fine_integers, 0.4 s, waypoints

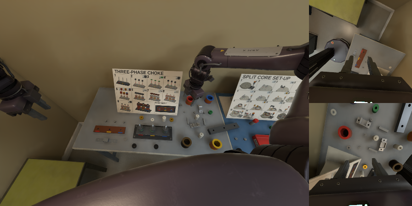R 472 -315 159, 0 0 -100, -98 -18 0, 66. L 455 355 314, 0 0 -100, 100 -1 0, 41. Base. Camera 125 -17 711, 55 -14 -82, -24 -97 0
47202,-31478,15927,-24083,20104,36,6630,45494,35500,31384,22355,22026,-36,4080,0,0,0

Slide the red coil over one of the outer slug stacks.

51681,-37910,10952,-25362,18488,-44,6630,45572,35454,31400,22357,22026,-43,4080,0,2,2
